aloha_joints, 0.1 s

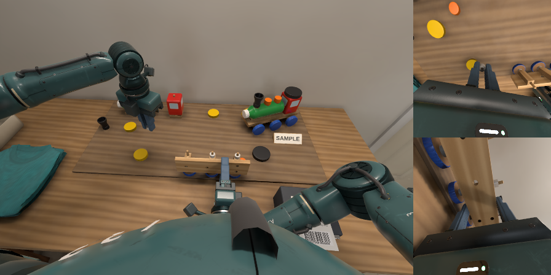R joints 59 5 -129 102 -34 -110 29, 403 16 61, 99 11 1, -1 0 100, 59. L joints 74 52 -78 99 80 -90 31, 476 261 121, 2 0 -100, -26 -97 0, 13. Torso joints 404. Base. Head 10 49. Camera 106 14 529, 65 12 -75, 18 -98 0
[1.291, 0.909, -1.354, 1.727, 1.389, -1.579, 0.535, 0.12, 1.034, 0.093, -2.250, 1.780, -0.589, -1.921, 0.509, 0.54, 0.404, 0.000, 0.000, 0.000, 0.178, 0.850]

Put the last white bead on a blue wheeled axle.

[1.303, 0.845, -1.357, 1.832, 1.395, -1.616, 0.700, 0.00, 1.035, 0.093, -2.249, 1.782, -0.588, -1.921, 0.510, 0.45, 0.403, 0.000, 0.000, 0.000, 0.176, 0.851]
